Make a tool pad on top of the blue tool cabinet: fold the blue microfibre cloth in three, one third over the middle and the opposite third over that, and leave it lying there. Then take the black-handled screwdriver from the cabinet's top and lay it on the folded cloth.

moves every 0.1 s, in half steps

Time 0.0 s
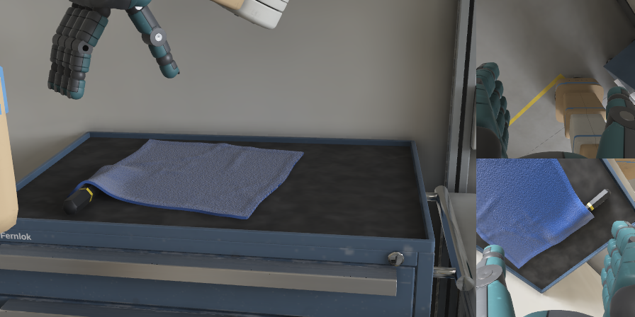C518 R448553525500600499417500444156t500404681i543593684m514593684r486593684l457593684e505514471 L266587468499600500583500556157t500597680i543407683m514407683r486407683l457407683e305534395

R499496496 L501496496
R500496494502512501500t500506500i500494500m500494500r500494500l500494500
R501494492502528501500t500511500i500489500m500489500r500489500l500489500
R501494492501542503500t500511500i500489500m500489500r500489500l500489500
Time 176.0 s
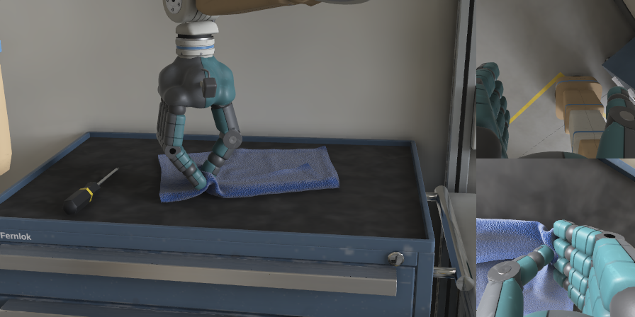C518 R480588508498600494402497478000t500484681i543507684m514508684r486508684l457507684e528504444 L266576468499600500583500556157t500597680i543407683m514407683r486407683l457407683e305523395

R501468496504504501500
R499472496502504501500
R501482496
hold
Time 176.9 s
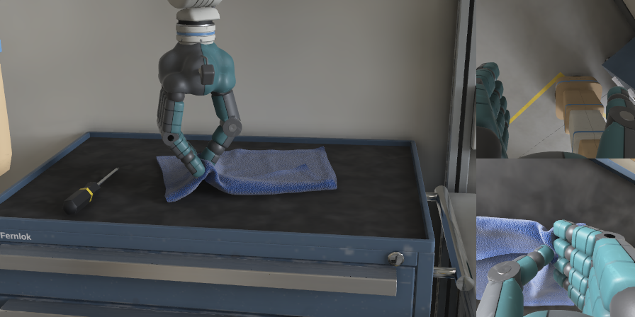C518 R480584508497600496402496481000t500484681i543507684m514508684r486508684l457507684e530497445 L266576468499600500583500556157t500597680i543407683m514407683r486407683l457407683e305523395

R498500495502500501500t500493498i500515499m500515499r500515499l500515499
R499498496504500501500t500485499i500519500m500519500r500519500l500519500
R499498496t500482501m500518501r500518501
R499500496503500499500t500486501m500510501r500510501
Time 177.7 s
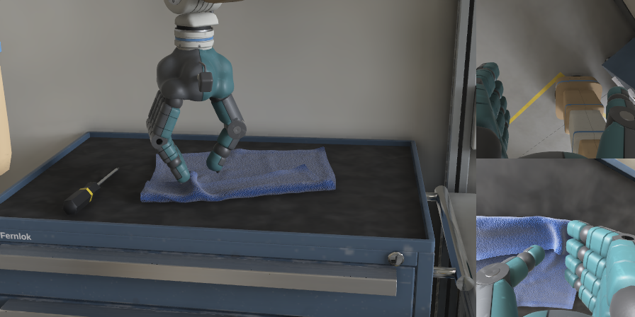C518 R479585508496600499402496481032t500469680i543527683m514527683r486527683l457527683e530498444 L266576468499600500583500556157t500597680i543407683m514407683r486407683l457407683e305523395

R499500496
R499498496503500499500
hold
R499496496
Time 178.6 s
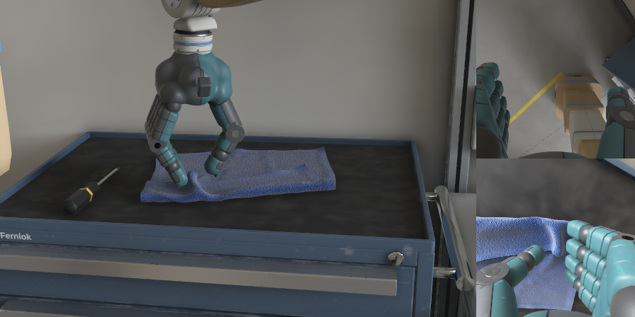C518 R478587508496600498402495481032t500469680i543527683m514527683r486527683l457527683e529500443 L266576468499600500583500556157t500597680i543407683m514407683r486407683l457407683e305523395

R493508495495500502500
R493508495495500502500
R495508496495500502500
R497504497
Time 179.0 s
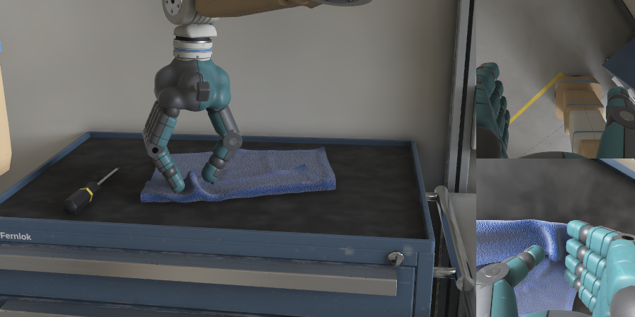C518 R477590508493600494402492481032t500469680i543527683m514527683r486527683l457527683e527506444 L266576468499600500583500556157t500597680i543407683m514407683r486407683l457407683e305523395

hold
hold
hold
Rt500504500i500495500m500495500r500495500l500495500
hold
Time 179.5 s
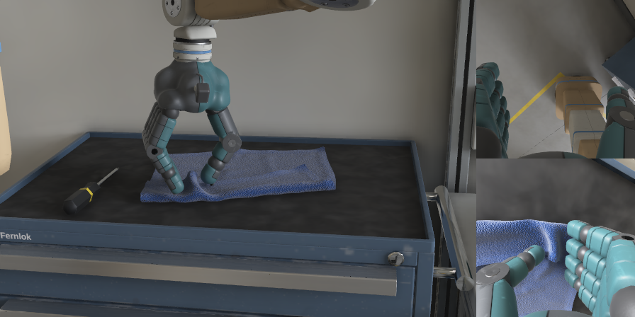C518 R477590508493600494402492481031t500470680i543527683m514527683r486527683l457527683e527507444 L266576468499600500583500556157t500597680i543407683m514407683r486407683l457407683e305523395

Rt500504500
Rt500504500i500495500m500495500r500495500l500495500
Rt500504500i500495500m500495500r500495500l500495500
Rt500504500
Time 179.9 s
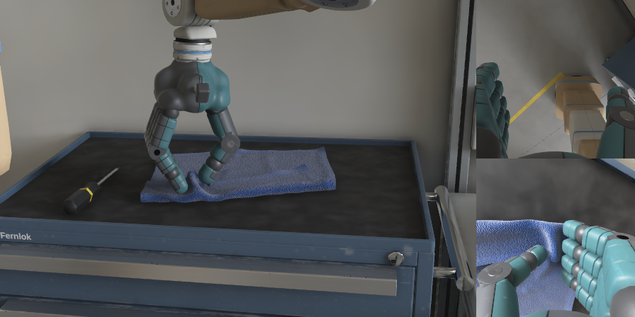C518 R477590508493600494402492481020t500474680i543520683m514520683r486520683l457520683e527507444 L266576468499600500583500556157t500597680i543407683m514407683r486407683l457407683e305523395

Rt500504500i500495500m500495500r500495500l500495500
Rt500504500i500495500m500495500r500495500l500495500
Rt500504500
Rt500504500i500495500m500495500r500495500l500495500
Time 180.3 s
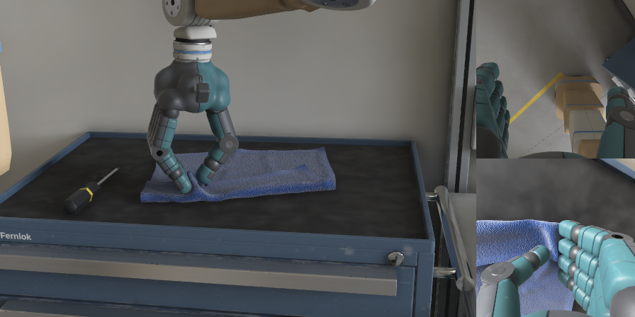C518 R477590508493600494402492481011t500478680i543515683m514515683r486515683l457515683e527507444 L266576468499600500583500556157t500597680i543407683m514407683r486407683l457407683e305523395

Rt500504500i500495500m500495500r500495500l500495500
Rt500504500
Rt500504500i500495500m500495500r500495500l500495500
Rt500504500i500495500m500495500r500495500l500495500
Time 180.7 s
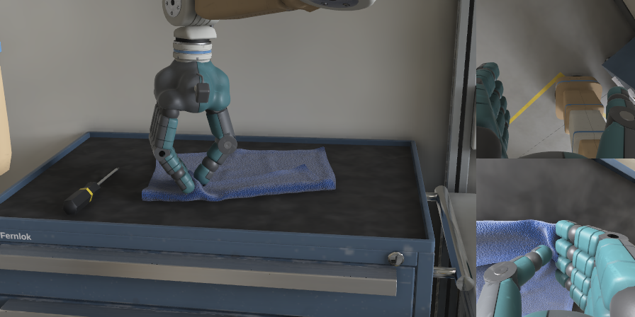C518 R477590508493600494402492481004t500481680i543511683m514511683r486511683l457511683e527507444 L266576468499600500583500556157t500597680i543407683m514407683r486407683l457407683e305523395

Rt500505500i500495500m500495500r500495500l500495500
Rt500501500i500495500m500495500r500495500l500495500
Rt500507498i500497499m500497499r500497499l500497499
Rt500519491i500492496m500492496r500492496l500492496
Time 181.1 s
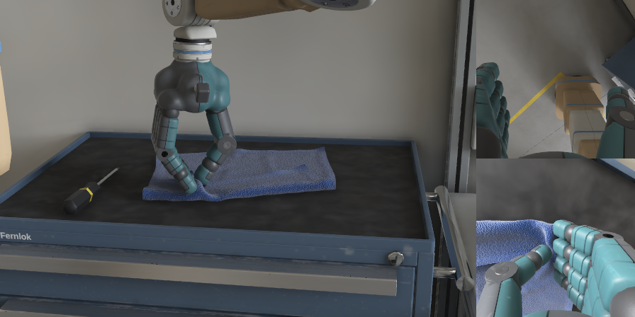C518 R477590508493600494402492481000t500481681i543507684m514507684r486507684l457507684e527507444 L266576468499600500583500556157t500597680i543407683m514407683r486407683l457407683e305523395

Rt500529485i500488494m500488494r500488494l500488494
Rt500531484i500487494m500487494r500487494l500487494
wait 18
R499484496501500498500
R499472496503502499500
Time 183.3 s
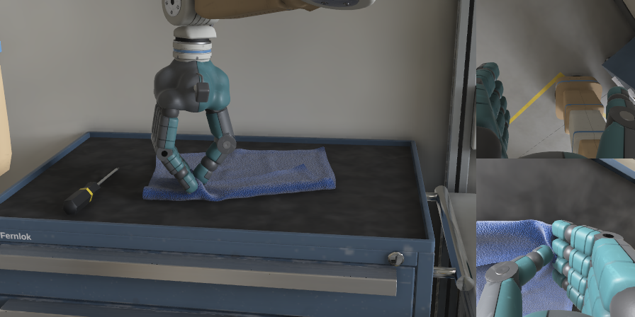C518 R477589508494600494402493481000t500483680i543506683m514506683r486506683l457506683e527506444 L266576468499600500583500556157t500597680i543407683m514407683r486407683l457407683e305523395

R499468497503504499500
R499470497503502499500
R501472498505502498500
R501474496
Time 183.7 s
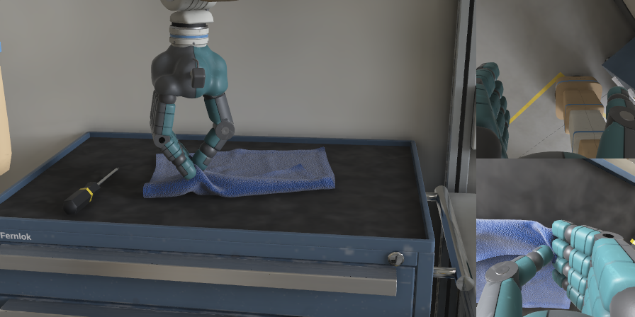C518 R476584508495600496402494483000t500482680i543506683m514506683r486506683l457506683e529498445 L266576468499600500583500556157t500597680i543407683m514407683r486407683l457407683e305523395

hold
R499492496
R499496496500502500500
hold
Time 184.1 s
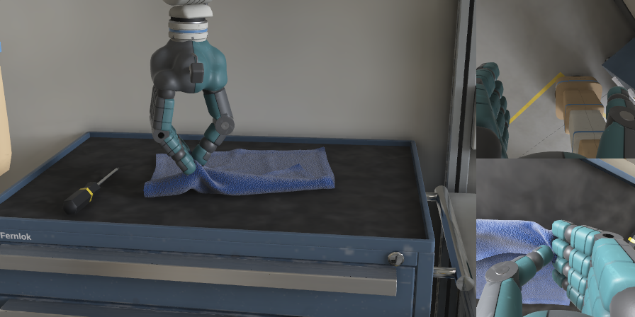C518 R476582508495600497401495484000t500482680i543506683m514506683r486506683l457505683e530496445 L266576468499600500583500556157t500597680i543407683m514407683r486407683l457407683e305523395

hold
R503488497508502501500
R505478498518504502500
R509472499525506500500
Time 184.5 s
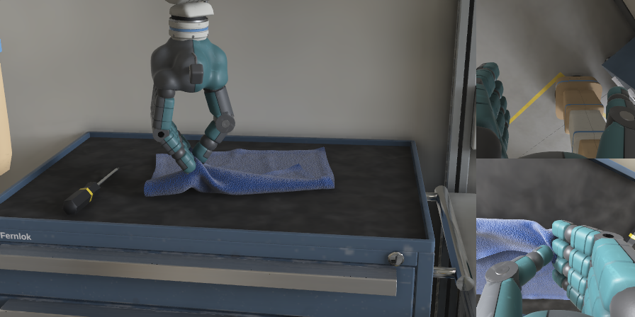C518 R477581508495600503401495486000t500483680i543506683m514506683r486506683l457505683e532488445 L266577468500600500583500556157t500597680i543407683m514407683r486407683l457407683e305523395

R509468499529508502500
R507472505527508503500
R507480511519506500500
R509492522510506497500
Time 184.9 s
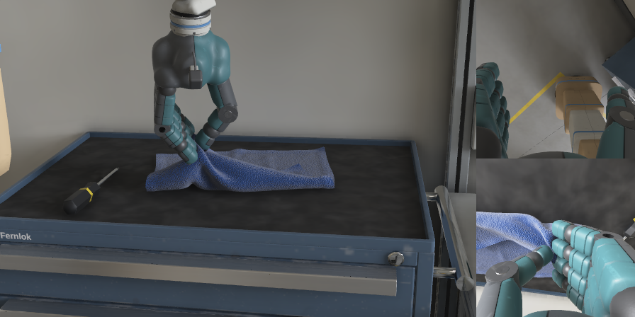C518 R478577510495597522400497491000t500483680i543505683m514506683r486506683l457505683e532466447 L266577468500600500583500556157t500597680i543407683m514407683r486407683l457407683e305523395

R512502527501508496500
R514508528494506498500
R510512525492504497500
R507514522492504497500
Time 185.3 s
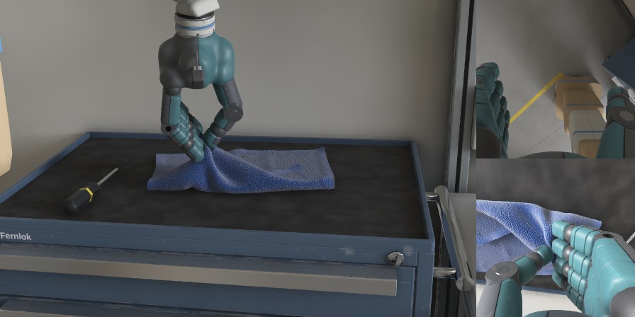C518 R481579517498598519400499495000t500483680i543505683m514505683r486505683l457505683e533484445 L266576468499600500583500556157t500597680i543407683m514407683r486407683l457407683e305523395

R505516521491504497500
R506518519488502498500
R504520518488502498500
R505518516490502499500
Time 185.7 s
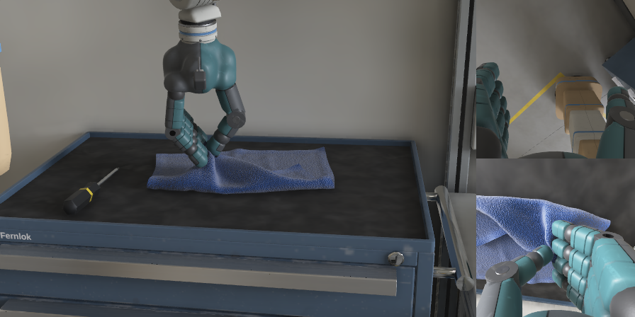C518 R482583522499599512400500497000t500483680i543505683m514505683r486505683l457505683e527501447 L266577468499600500583500556157t500597680i543407683m514407683r486407683l457407683e305523395

R502518511492502499500
R501516509492502499500
R500516506492500499500
R498514506494500498500
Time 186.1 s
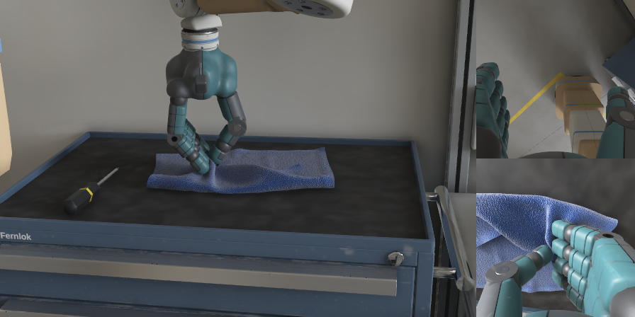C518 R482588525499600504400500498000t500483680i543505683m514505683r486505683l457505683e521510450 L266576468499600500583500556157t500597680i543407683m514407683r486407683l457407683e305523394

R499514504494502498500
R500506500
R501498498500500500500
R501496496
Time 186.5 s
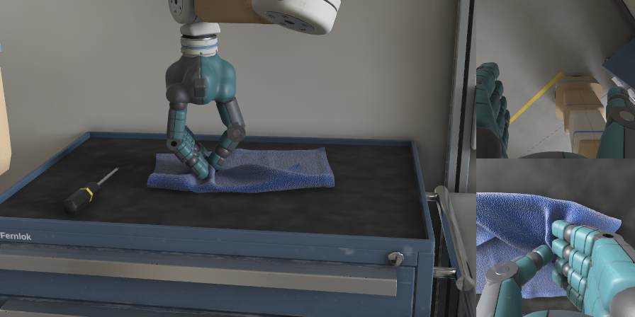C518 R482591527500600500400500498000t500483680i543505683m514505683r486505683l457505683e518514451 L266577468499600500583500556157t500597680i543407683m514407683r486407683l457407683e305523394

hold
R499496496
R494490492503494499500
R489482488504486499500
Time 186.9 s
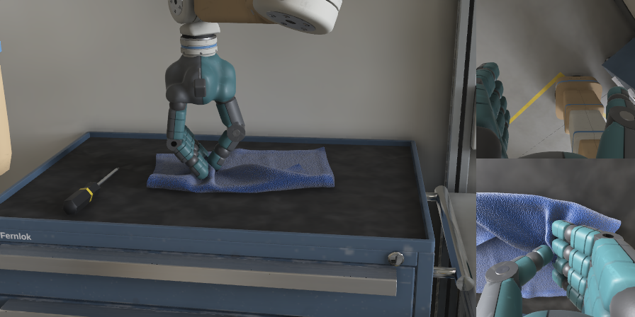C518 R481591526500600500400500497000t500483680i543505683m514505683r486505683l457505683e518514451 L266576468499600500583500556157t500597680i543407683m514407683r486407683l457407683e305523394

R486478485504484501500
R484480484502484501500
R481484487500480500500
R478488490500478500500
